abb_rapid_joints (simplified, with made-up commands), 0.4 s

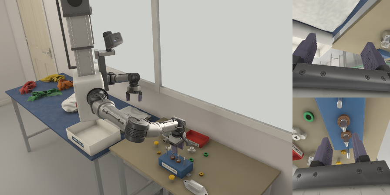R joints 95 71 -115 107 86 -70 -84, 453 -425 147, 0 1 -100, -87 -49 0, 42. L joints 33 57 -39 136 85 -95 117, 326 220 190, -13 -32 -94, 79 -60 9, 94. Torso joints 424. Base. Camera -3 -1705 1173, 19 87 -45, 97 -25 -6
T_ROB_R: MoveAbsJ [95.4,71.3,-115.4,106.8,85.9,-69.9,-83.5], v10, fine, tool0;
T_ROB_R: g_MoveTo 42.4;
T_ROB_L: MoveAbsJ [33.0,57.5,-39.1,136.2,85.2,-94.7,117.3], v10, fine, tool0;
T_ROB_L: g_MoveTo 94.0;
Set_torso [423.9];
Set_base [0.0,0.0,0.0];

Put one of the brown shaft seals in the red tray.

T_ROB_R: MoveAbsJ [90.3,69.2,-119.4,102.0,83.6,-61.4,-85.0], v200, fine, tool0;
T_ROB_L: MoveAbsJ [33.2,57.4,-39.0,136.3,85.4,-94.9,117.4], v10, fine, tool0;
Set_torso [422.3];
Set_base [-0.1,0.0,0.0];
